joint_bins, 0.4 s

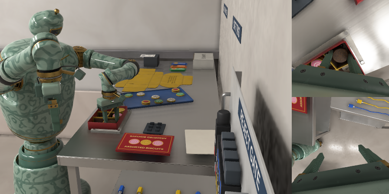R joints 128 31 -87 25 147 -150 10, 641 -438 269, 0 1 -100, 71 -70 -1, 110. L joints 97 17 -81 101 -139 120 17, 488 23 35, 0 0 -100, -42 -91 0, 46. Torso joints 182. Base. Camera 1315 -1041 651, -48 80 -35, 86 50 -3

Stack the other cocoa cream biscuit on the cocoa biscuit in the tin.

128 128 128 128 128 128 128 255 129 128 128 128 129 129 127 118 128 128 128 128
